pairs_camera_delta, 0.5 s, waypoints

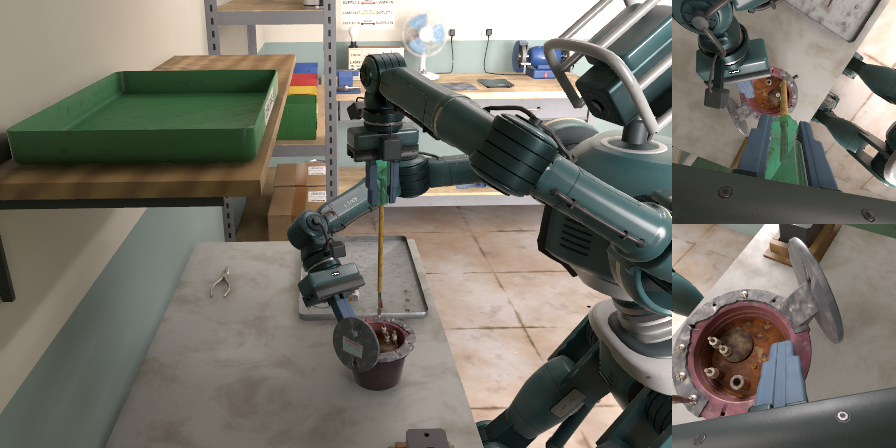R 30 193 1082, 40 87 -28, -77 16 -61, 0. L 79 -48 1051, 1 92 40, 96 -12 25, 23. Base. Camera 703, -1 -92 -39

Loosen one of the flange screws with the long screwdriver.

R: position x=-1 y=+5 z=+3 rotation rx=+0.7 ry=+0.2 rz=+0.0 | L: position x=-1 y=+7 z=+4 rotation rx=-1.0 ry=-58.0 rz=-25.6 grip=-23
